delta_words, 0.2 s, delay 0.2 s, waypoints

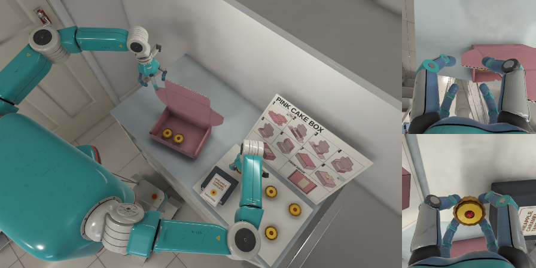R 178 945 273, 1 100 -1, -100 1 -6, 45, tips 0 -28 123, 30 0 123, 0 30 123, -29 0 122. L -196 796 611, 9 99 -5, 94 -7 32, 61, tips 0 37 123, 37 0 123, 0 -37 123, -37 0 123. Base. Camera 1886, 0 91 42, 100 0 0

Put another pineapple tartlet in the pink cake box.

R left 68 up 27 away 44 tipaway 0 close 15t500508498i489500497m500488496r511500496 L right 0 ccw 1 open 1t500500500i499500500m500501500r500500500 B499500500
